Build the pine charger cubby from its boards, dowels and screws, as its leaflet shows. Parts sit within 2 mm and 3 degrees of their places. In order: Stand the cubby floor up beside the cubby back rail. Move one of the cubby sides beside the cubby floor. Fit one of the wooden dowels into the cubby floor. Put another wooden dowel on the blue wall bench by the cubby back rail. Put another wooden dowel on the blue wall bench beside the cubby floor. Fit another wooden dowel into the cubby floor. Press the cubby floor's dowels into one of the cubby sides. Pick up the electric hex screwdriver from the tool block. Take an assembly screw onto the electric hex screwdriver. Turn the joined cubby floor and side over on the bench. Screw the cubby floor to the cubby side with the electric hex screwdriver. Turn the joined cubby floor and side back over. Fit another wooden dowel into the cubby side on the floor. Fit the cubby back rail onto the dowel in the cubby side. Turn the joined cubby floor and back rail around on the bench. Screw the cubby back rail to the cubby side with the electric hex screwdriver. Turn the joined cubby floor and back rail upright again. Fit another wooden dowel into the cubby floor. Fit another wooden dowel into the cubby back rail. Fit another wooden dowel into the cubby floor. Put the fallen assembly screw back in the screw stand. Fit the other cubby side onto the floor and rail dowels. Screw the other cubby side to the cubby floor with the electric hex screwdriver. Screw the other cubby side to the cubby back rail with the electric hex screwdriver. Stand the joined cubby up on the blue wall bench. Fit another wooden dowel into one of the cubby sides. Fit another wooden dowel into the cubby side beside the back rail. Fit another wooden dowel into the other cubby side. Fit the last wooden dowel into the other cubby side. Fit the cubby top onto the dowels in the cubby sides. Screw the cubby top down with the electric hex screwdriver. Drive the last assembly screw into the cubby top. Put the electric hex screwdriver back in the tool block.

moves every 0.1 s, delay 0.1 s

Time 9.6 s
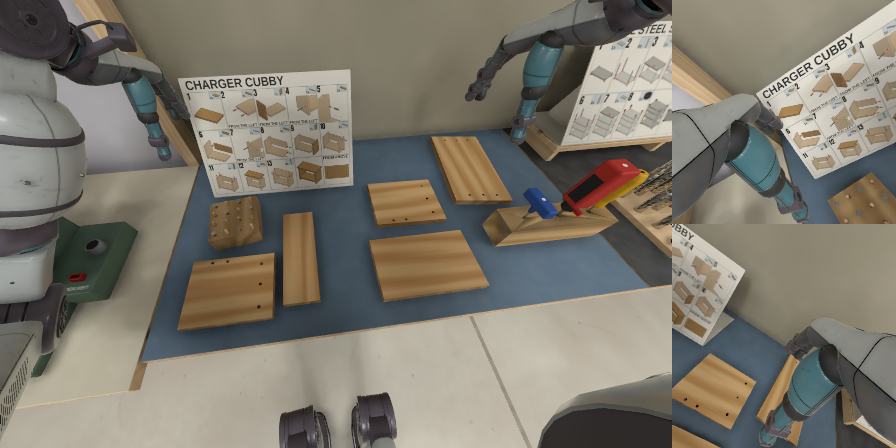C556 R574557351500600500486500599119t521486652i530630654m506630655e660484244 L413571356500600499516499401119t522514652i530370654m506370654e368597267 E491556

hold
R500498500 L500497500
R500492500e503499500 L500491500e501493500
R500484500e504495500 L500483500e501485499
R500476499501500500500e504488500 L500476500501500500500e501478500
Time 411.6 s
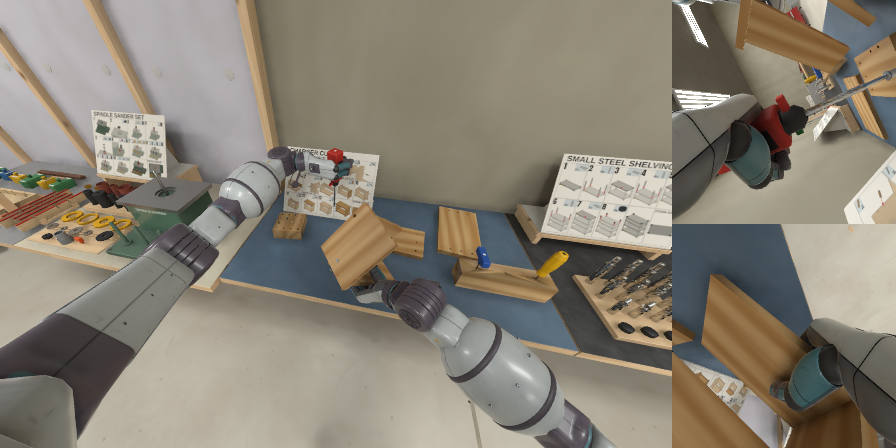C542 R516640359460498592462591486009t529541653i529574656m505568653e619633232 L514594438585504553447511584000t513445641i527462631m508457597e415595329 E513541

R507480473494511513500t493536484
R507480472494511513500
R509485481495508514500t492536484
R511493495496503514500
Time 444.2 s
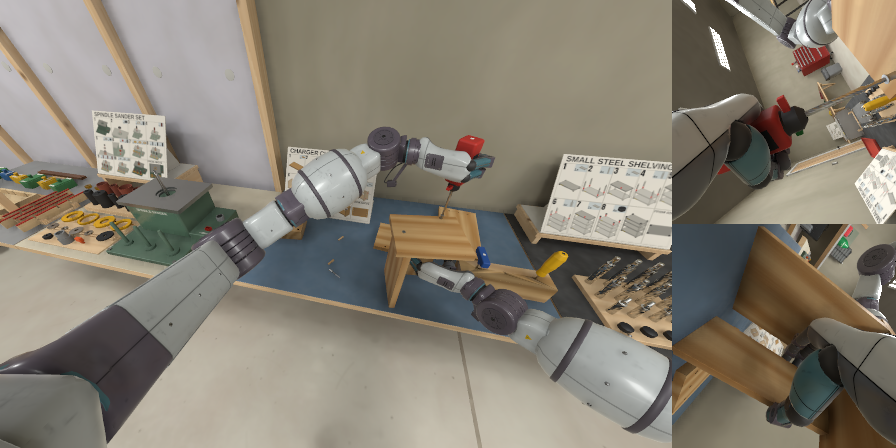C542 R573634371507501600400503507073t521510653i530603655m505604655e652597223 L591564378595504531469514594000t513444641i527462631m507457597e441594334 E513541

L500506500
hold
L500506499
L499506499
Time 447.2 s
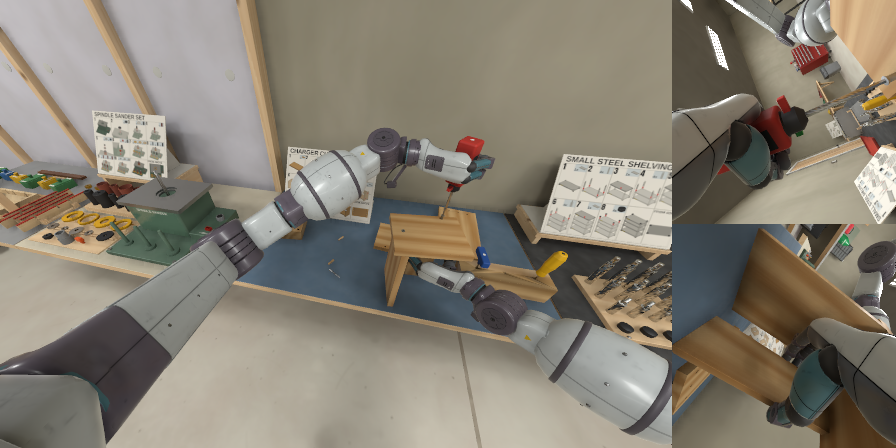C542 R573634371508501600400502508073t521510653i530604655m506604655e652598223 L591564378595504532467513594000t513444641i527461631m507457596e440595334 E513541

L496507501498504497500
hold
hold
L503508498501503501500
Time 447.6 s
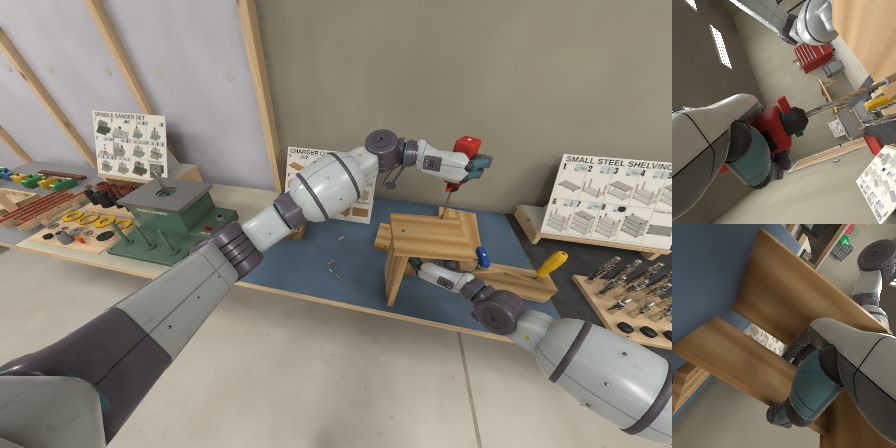C542 R573634371508501600400502508073t521510653i530604655m506604655e652598223 L590564379595502532468515593000t513444641i527461631m507457596e440596333 E513541

L506509497502503504500
L505509498
L502509499500504501500
hold
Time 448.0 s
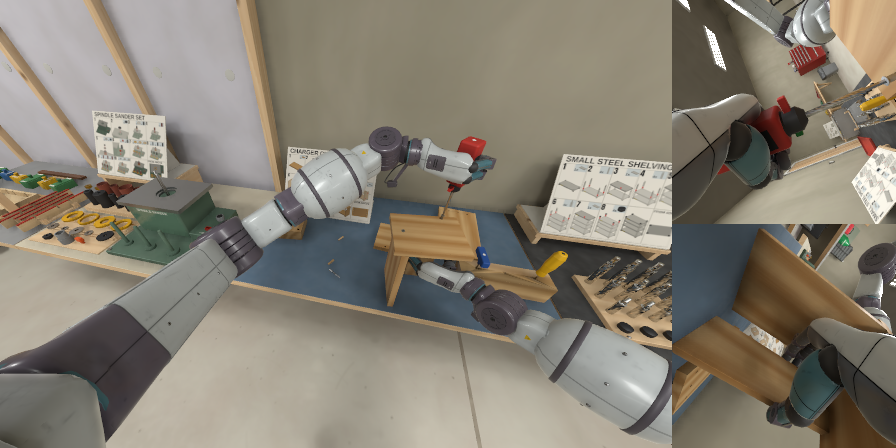C542 R573634371508501600400502508073t521510653i530604655m506604655e652598223 L592564378594505533467511594000t513444641i527461631m507457596e440593335 E513541

L499508500
hold
hold
L495506502498504495500
L490504504497504492500
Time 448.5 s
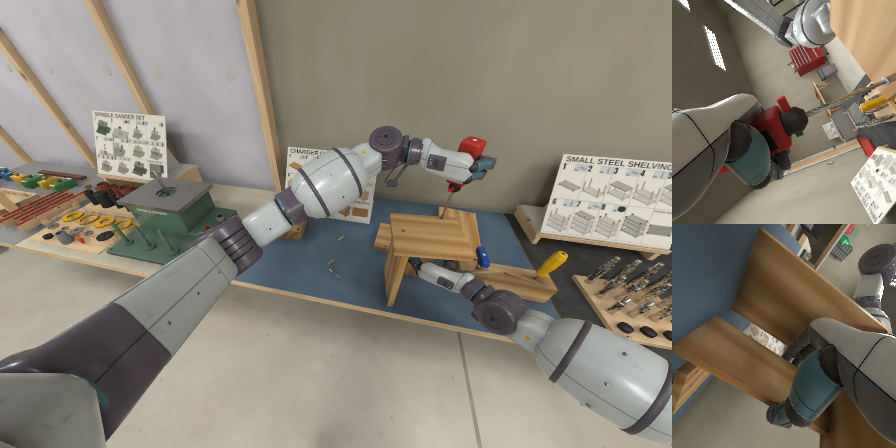C542 R573634371508501600400502508073t521510653i530604655m506604655e652598223 L592564378594506533467511594000t513444641i527461631m507457596e440593335 E513541

L491505503
L497506501
L505509498501503503500
L510510495503503507500
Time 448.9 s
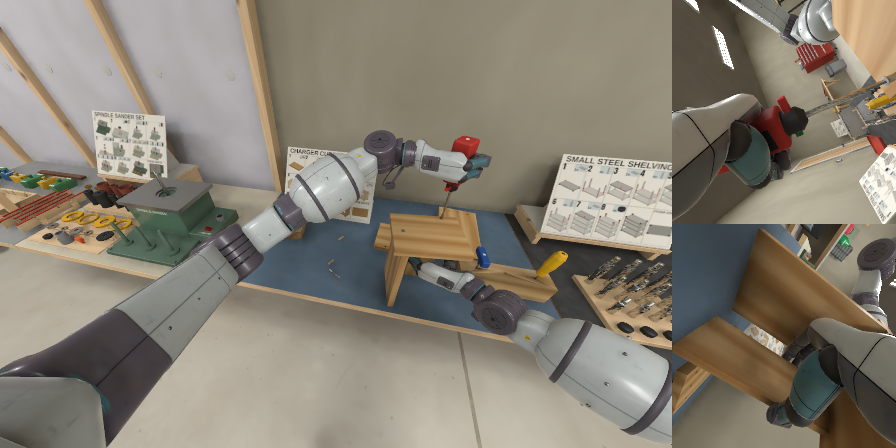C542 R573634371508501600400502508073t521510653i530604655m506604655e652598223 L590563379595501532469515594000t513444641i527461631m507457596e440597333 E513541

L509510496503503506500
hold
L497507501499502498500
L493506503498502495500
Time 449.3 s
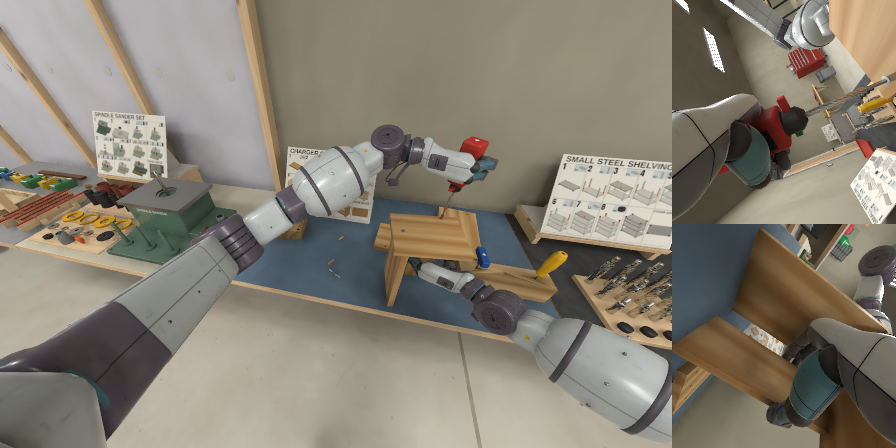C542 R573634371508501600400502508073t521510653i530604655m506604655e651598223 L593565378595507531468510594000t513444641i527461631m507457596e440592336 E513541

hold
L497507501498503497500
L496507501498503496500
L494507503498503495500
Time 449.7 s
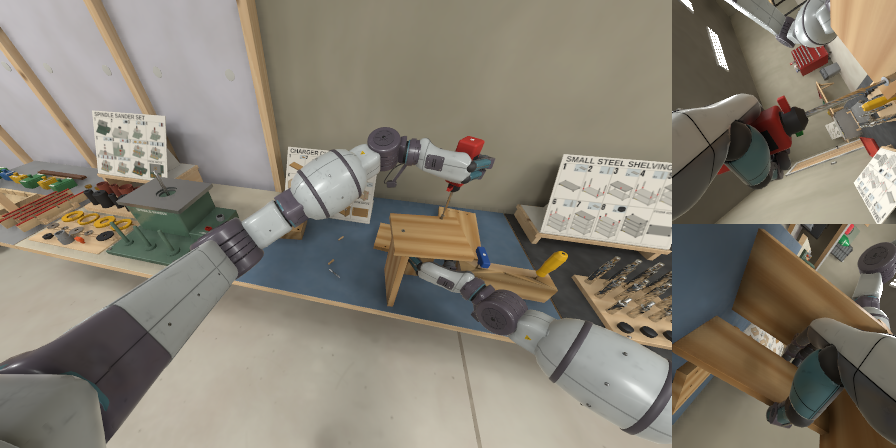C542 R573634371508501600400502508073t521510653i530604655m506604655e652598223 L591564378595504532468513594000t513444641i527461631m507457596e440595334 E513541

L495507502
hold
L505510498501502503500
L510511496503502507500
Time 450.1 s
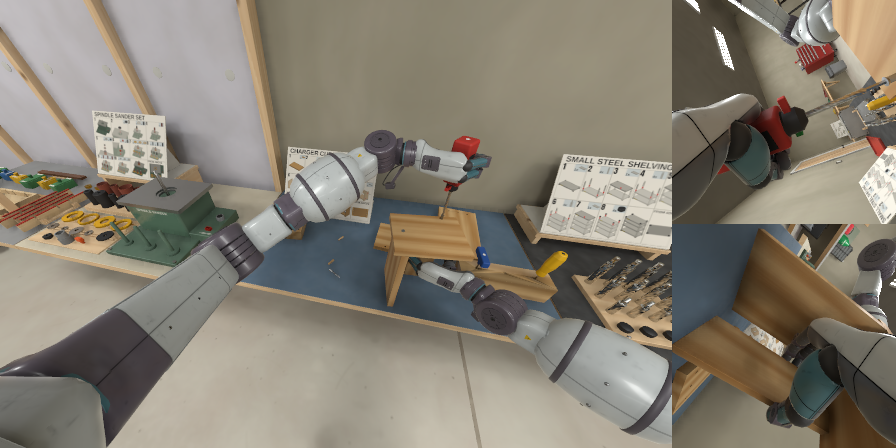C542 R573634371508501600400502508073t521510653i530604655m506604655e652598223 L590563379595501531469515594000t513444641i527461631m507457596e440597333 E513541

L509511496
L503509498501503502500
hold
hold
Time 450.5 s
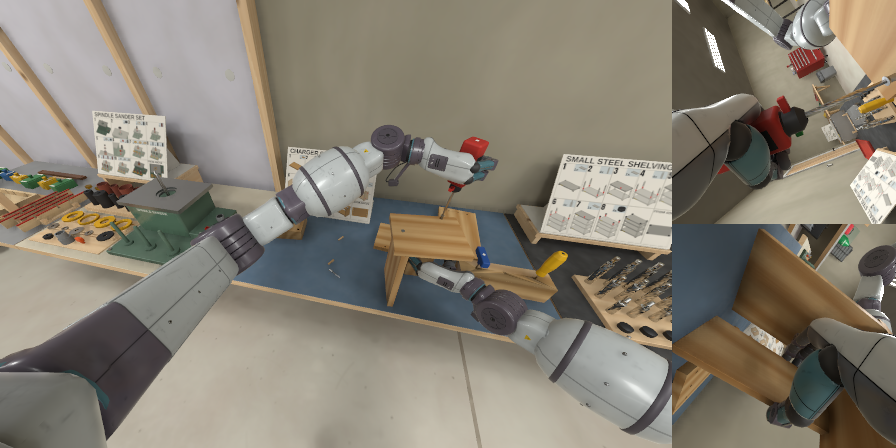C542 R573634371508501600400502508073t521510653i530604655m506604655e651598223 L593565377595507531468510594000t513444641i527461631m507457596e440592336 E513541

hold
L496506500500504496500
L493504499500504494500
L493504499501504495500
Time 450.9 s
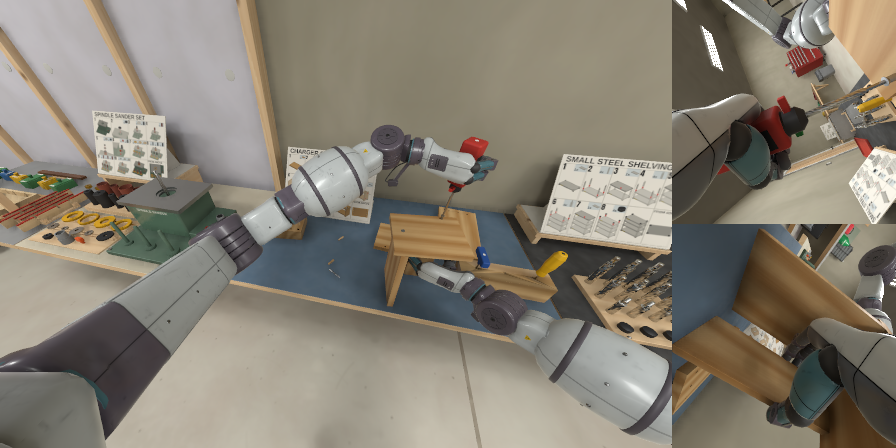C542 R573634371508501600400502508073t521510653i530604655m506604655e651598223 L592564378594506533467510594000t513444641i527461631m507457596e439593335 E513541

Rt504542492m500483496 L496506500500504497500
L500507503497503499500
L502509506495502501500
L502509505
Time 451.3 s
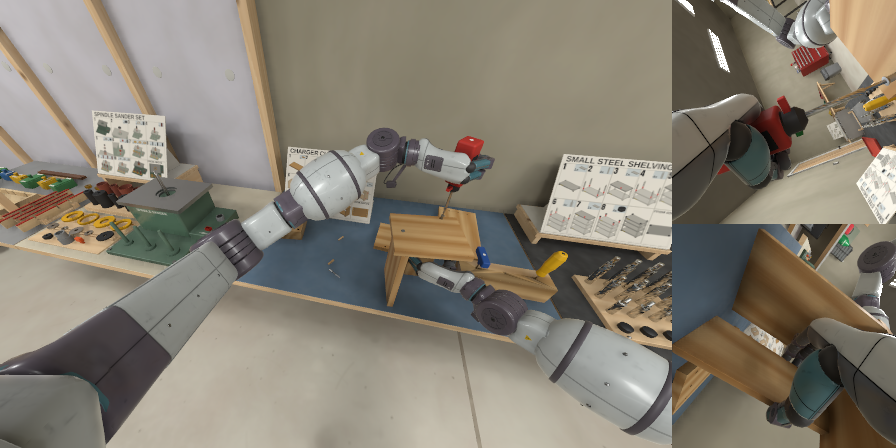C542 R573634371508501600400502508073t521510653i530604655m506604655e652598223 L591564378595503531469513594000t513444641i527461631m507457596e440595334 E513541

L501508502
L499507498501502499500
L498507497502502498500
hold
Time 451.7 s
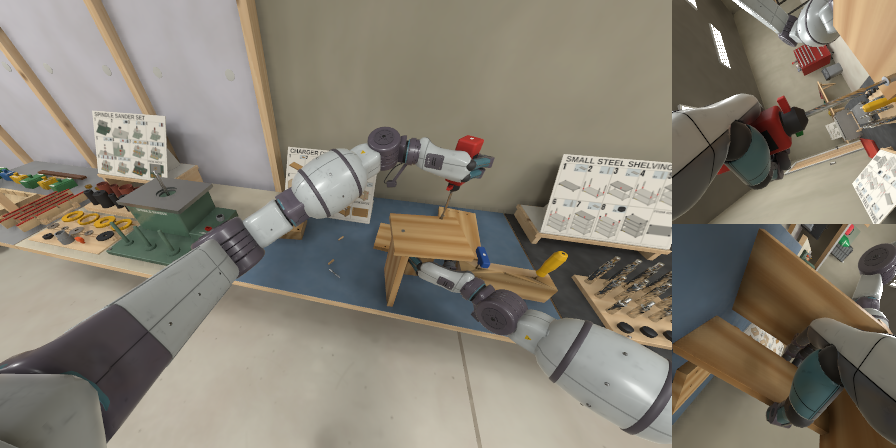C542 R573634371508501600400503508073t521510653i530604655m506604655e652598223 L591564379595505531468515594000t513444641i527461631m507457596e440594335 E513541

L499507499501503499500
L499507498502503498500
L498507496503502498500
hold
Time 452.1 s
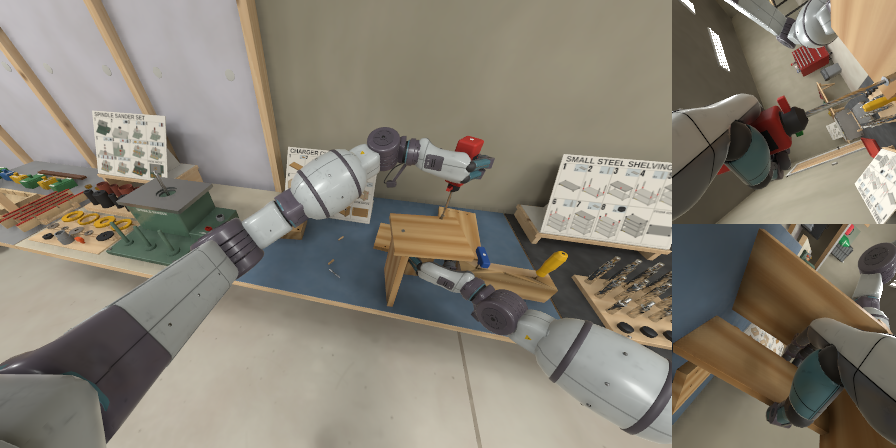C542 R573634371508501600400503508073t521510653i530604655m506604655e652598223 L591564378595503531469513594000t513444641i527461631m507457596e440595334 E513541

L499508500
L501509504497502500500
L502510506495502501500
L502509505
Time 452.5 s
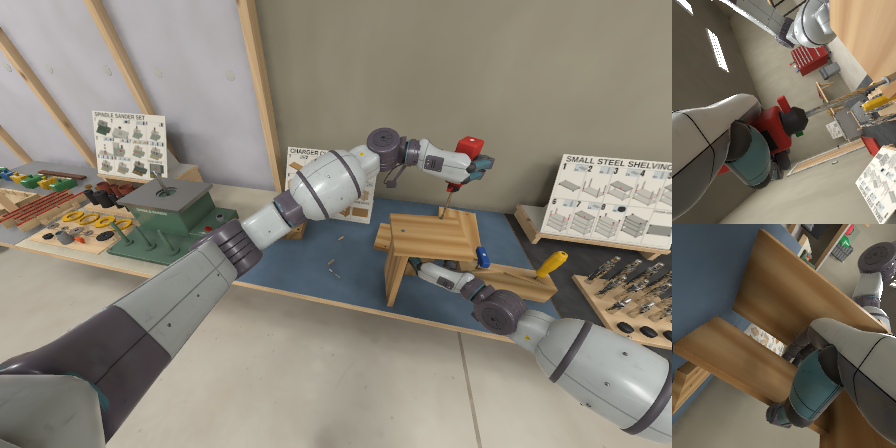C542 R573634371508501600400503508073t521510653i530604655m506604655e652598223 L591564378595504532468513594000t513444641i527461631m507457596e439595334 E513541

L501508503
hold
hold
L500508500500503499500
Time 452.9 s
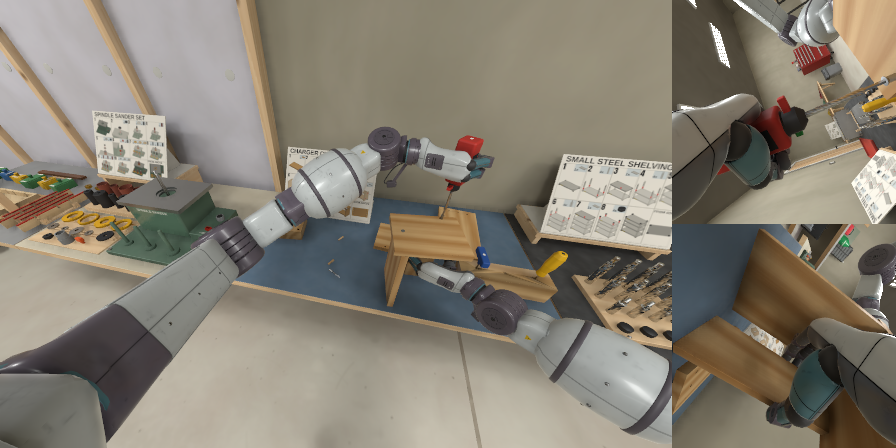C542 R573634371508501600400503508073t521510653i530604655m506604655e652598223 L592564379595506532467515593000t513444641i527461631m507457596e440594335 E513541

hold
L499508499
L498506496503505497500
L496504493505505496500
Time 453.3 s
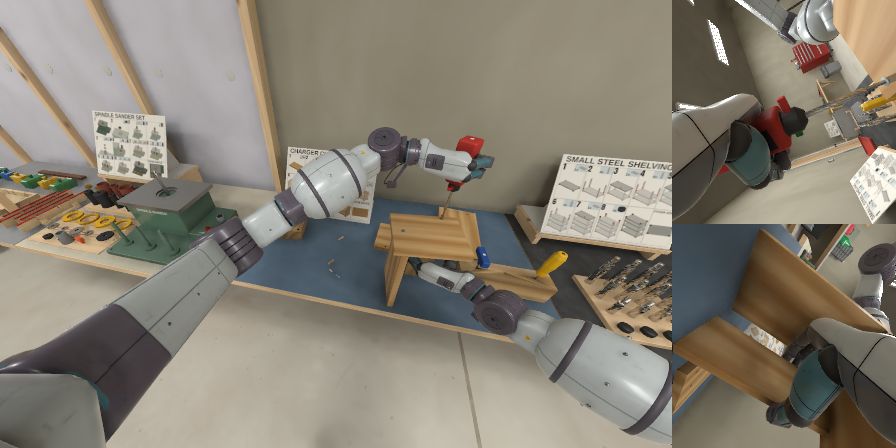C542 R573634371508501600400503508073t521510653i530604655m506604655e652598223 L591564379594506533466515593000t513444641i527461631m507457596e440594335 E513541

hold
hold
L502507502498504500500
L503508506496503502500
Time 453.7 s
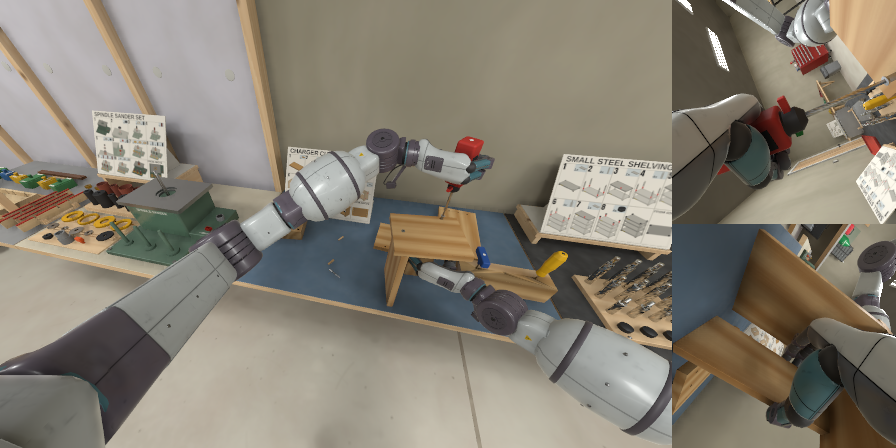C542 R573634371508501600400503508073t521510653i530604655m506604655e652598222 L591564377595502532468512594000t513444641i527461631m507457596e439595334 E513541

L502508505
hold
L499507499501502498500
L498506497502502498500
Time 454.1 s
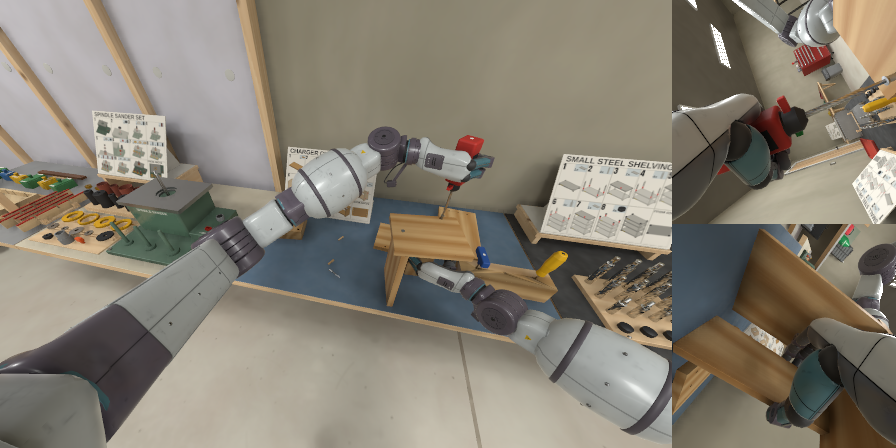C542 R573634371508501600400503508073t521510653i530604655m506604655e652598223 L591564379595506531468515594000t513444641i527461631m507457596e440594335 E513541

hold
L499507499501503499500
L499507498502503498500
L498507497503502498500
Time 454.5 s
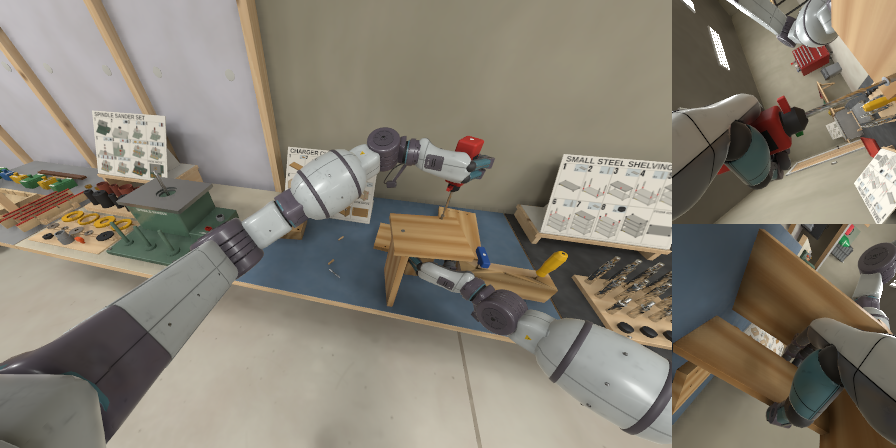C542 R573634371508501600400503508073t521510653i530604655m506604655e652598223 L591564378595504531468513594000t513444641i527461631m507457596e440594334 E513541

Rt502542493i500471495
hold
L501508503497502500500
L503509506495503501500
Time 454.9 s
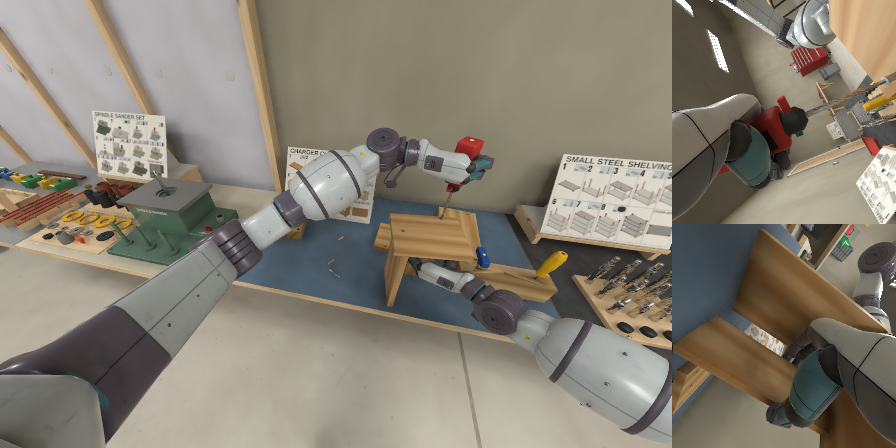C542 R573634371508501600400503508073t521510653i530604655m506604655e652598223 L591564377595503532468512594000t513444641i527461631m507457596e439595334 E513541

L502509506
L501508503
hold
L500508500500502499500
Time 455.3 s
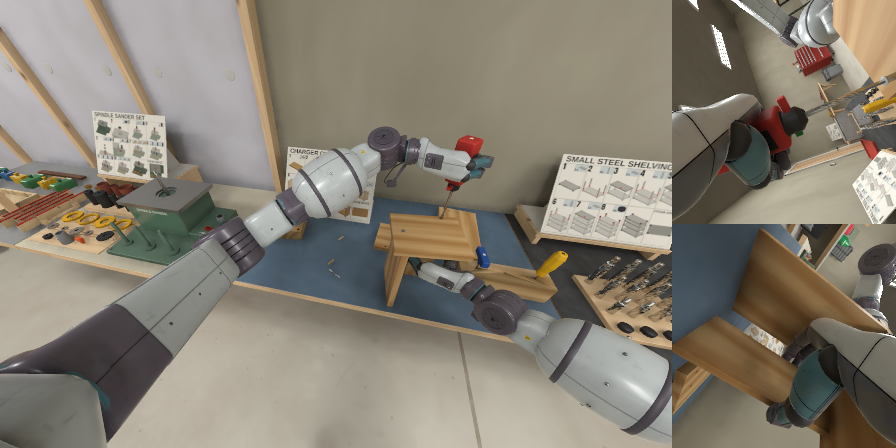C542 R573634371508501600400502508073t521510653i530604655m506604655e652598223 L591564379595506531469515594000t513444641i527461631m507457596e441594335 E513541

hold
hold
Rt501528497i500481498m500489498 L500503500
Rt500507500i500496500m500497500 L500498501
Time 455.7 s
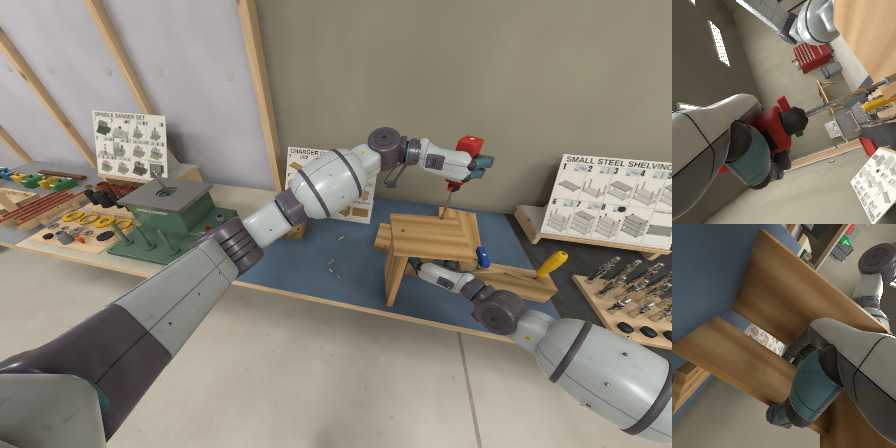C542 R573634371508501600400503508073t521510653i530604655m506604655e652598223 L592564379594506533467516593000t513445641i527461631m507457596e440594335 E513541

Rt500499500i500501500m500501500 L500493501
L499488500
Rt501500500i500501500 L499479500
Rt501500500m500501500 L500475499
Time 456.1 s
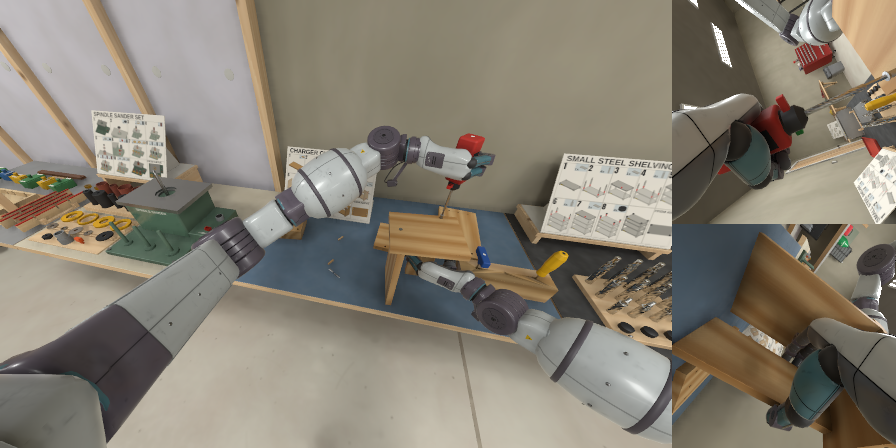C542 R573633370507501600400502507078t521507653i530606655m505606655e652597223 L591562379595504531468516594000t513444641i527462631m508457597e441594334 E513541

Rt500498500i500504500m500504500 L501482499
Rt499495500i500507500m500507500 L500493499
Rt499493500i500510500m500509500
Rt500492500i500510500m500509500
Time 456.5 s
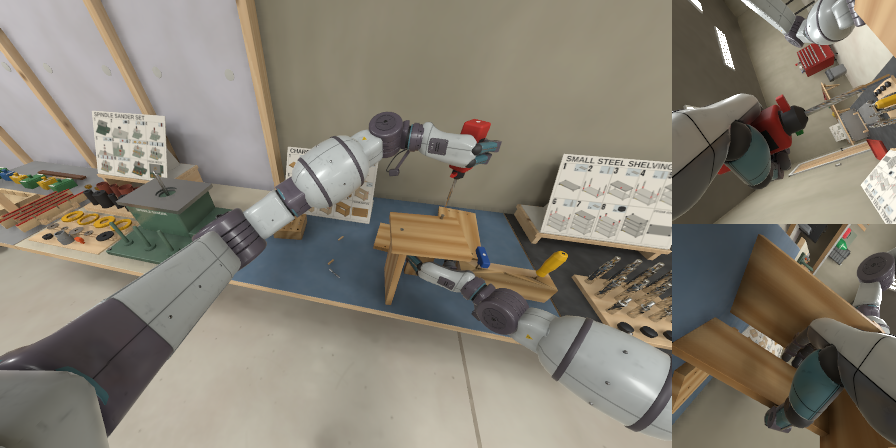C542 R573633371506501600400503506085t522504653i530609655m505609655e652595224 L592555379596505529470516594000t513444641i527462631m508457597e442589336 E513541

Rt500496500i500506499m500505499 L500500500
Rt501500500i500501499
R500500499i500498500
Rt500502500 L501501500
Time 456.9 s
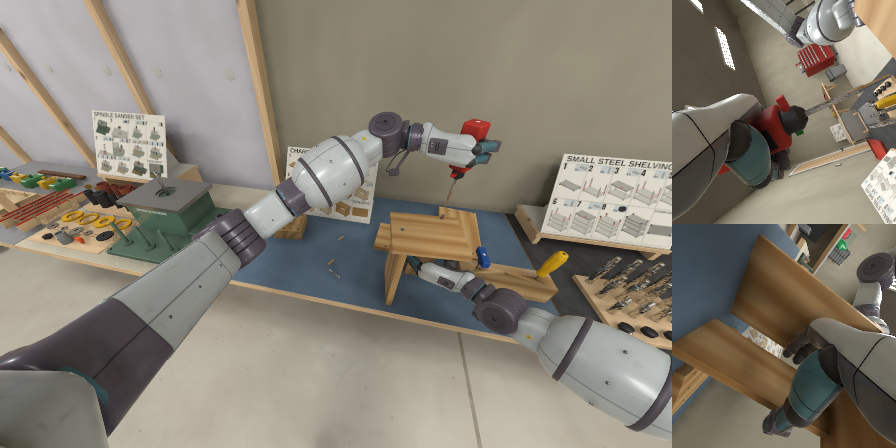C542 R573633370506502600400503506100t521498653i530618654m505617654e653595224 L591555379596504529471516594000t513444641i527462631m508457597e442589336 E513541

hold
hold
hold
R500500490
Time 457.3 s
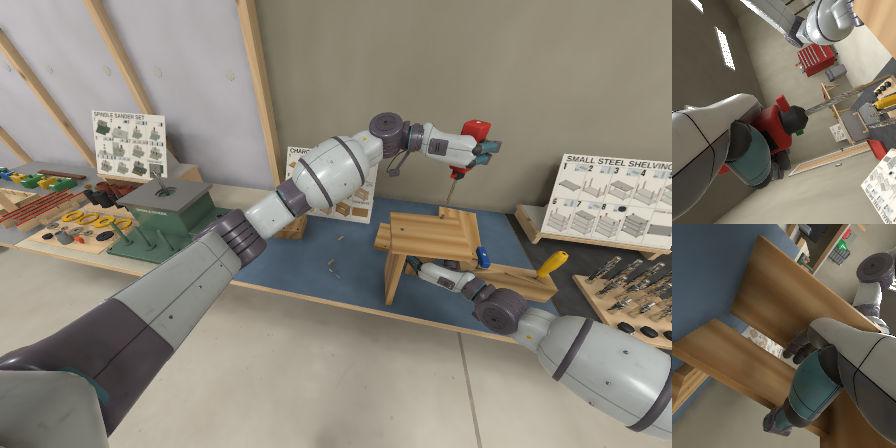C542 R573633370506502600400503506097t522499653i530616655m505617654e653595224 L592556379596504529471516594000t513444641i527462631m508457597e442589336 E513541

R499500479
R498501470500501500500
R497500467
R495500462500503501500e502503467
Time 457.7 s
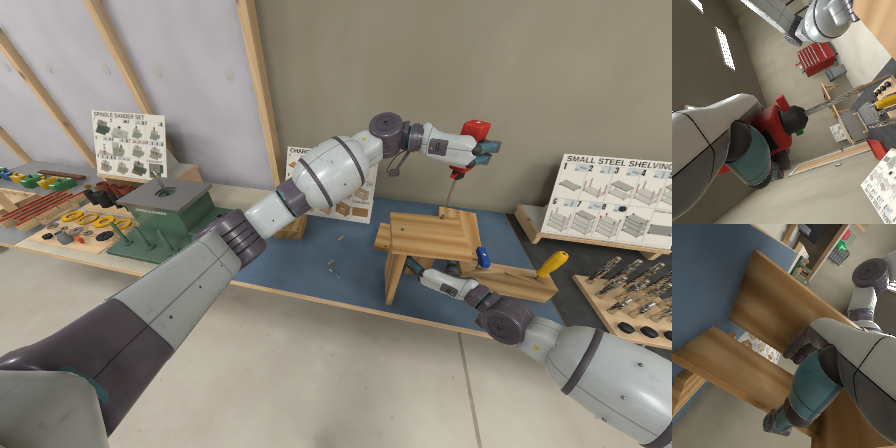C542 R572633363506502600400503506097t521499653i530616655m505617654e653595217 L592556379596504529471516594000t513444641i527462631m508457597e442589336 E513541

R493499458500504501500
R491500454500505501500
R490499453501506500500
R489499453501506500500e505491474
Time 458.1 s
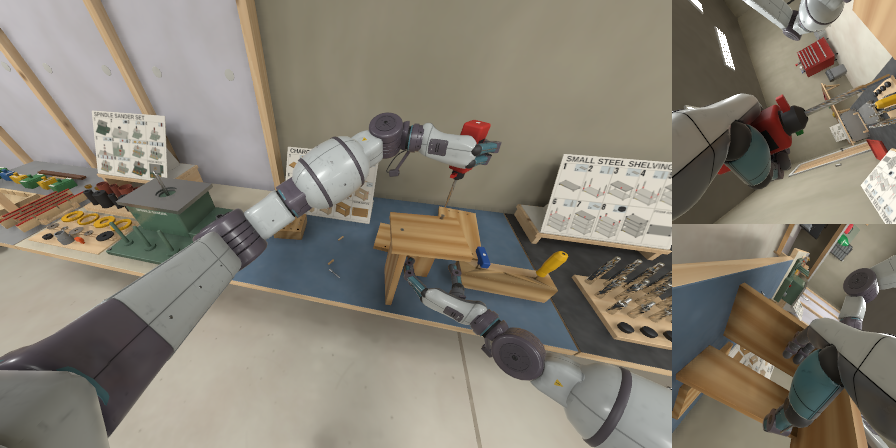C542 R569633347511502599401502511097t521499653i530616655m505617654e654596203 L592556379596504529471516594000t513444641i527462631m508457597e442590336 E513541

R490499455501505501500e506487479
R493500470
R497500488500501500500
hold
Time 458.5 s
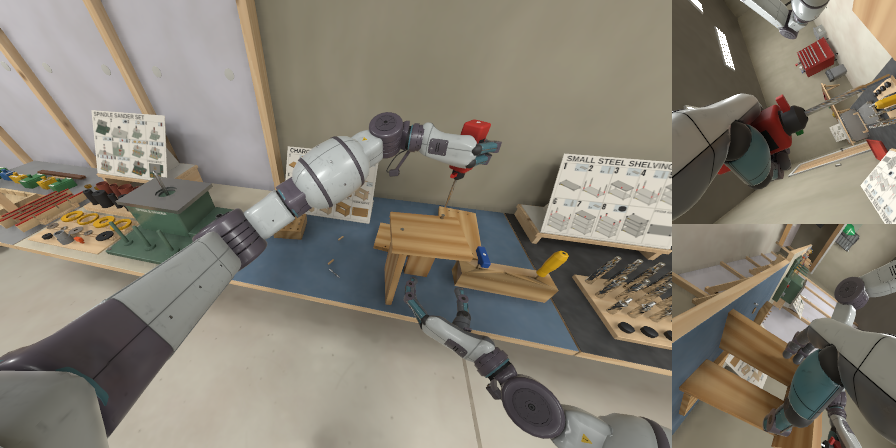C542 R566632329517502599401501517097t521499653i530616655m505617654e656592194 L592555379596504529471516594000t513444641i527462631m508457597e442589336 E513541

hold
hold
hold
hold
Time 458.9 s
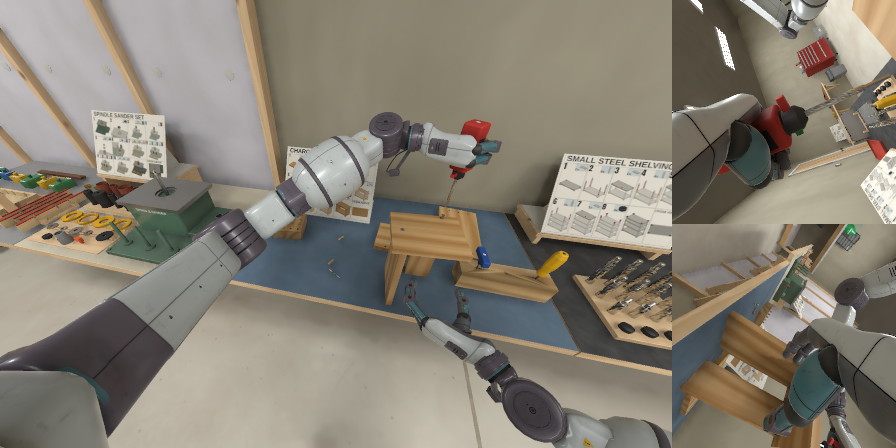C542 R565633329517502598402501517097t521499653i530616655m505617654e656592194 L592556379596504529470516594000t513444641i527462631m508457597e442589336 E513541

R499499500
hold
hold
hold
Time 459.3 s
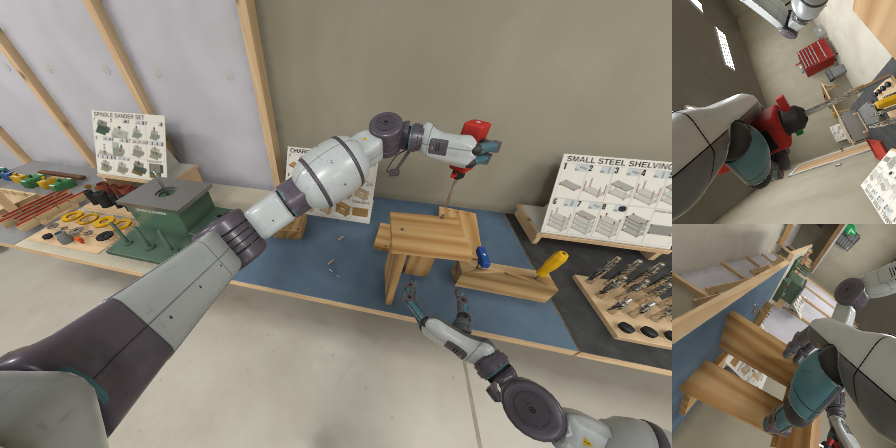C542 R565632329517502598402501517097t521499653i530616655m505617654e656592194 L592556379596504529470516594000t513444641i527462631m508457597e442589336 E513541

L486493500500499501500
L470489500
L455492501501498502500
L449501500501498502500
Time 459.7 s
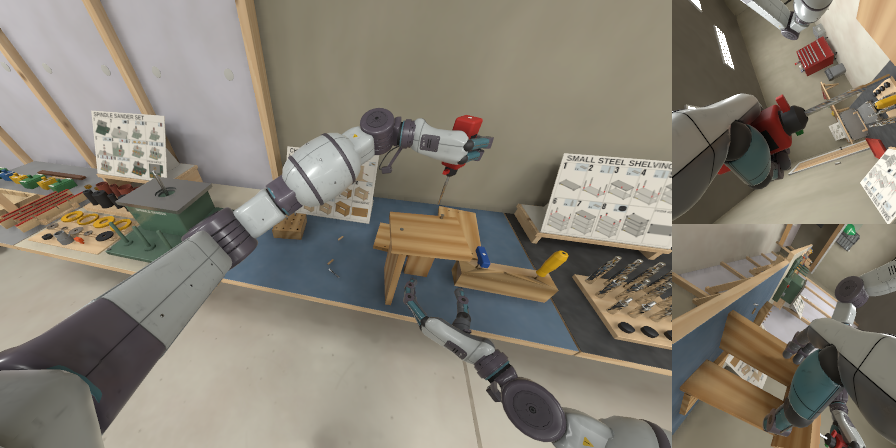C542 R565632329517502598401501517097t521499653i530616655m505617654e656592194 L584553379595505530469515594000t513444641i527462631m508457597e436589336 E513541

L447505501501498502500
L448506501500498502500
L448506501500498502500
L448506500500498502500
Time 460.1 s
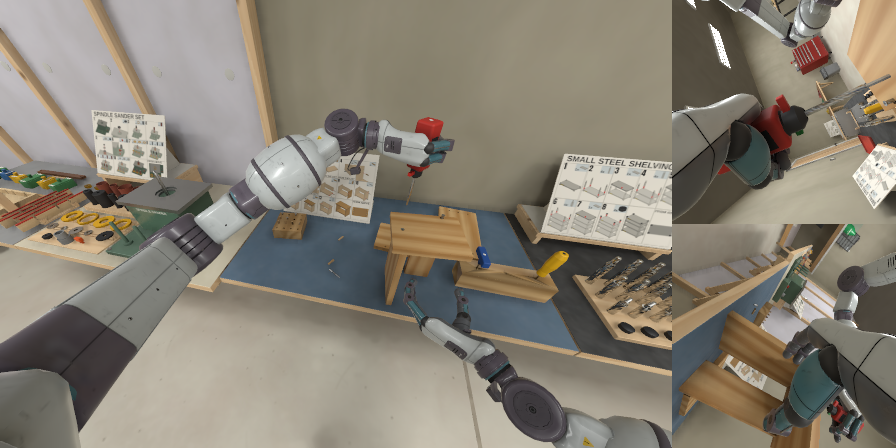C542 R565632329517502599401501517097t521499653i530616655m505617654e656592194 L563555380594506534465513593000t513444641i527462631m508457597e417590333 E513541

L447506500501498502500
L447505500501498502500
L447506501500498502500
L448506501500499502500
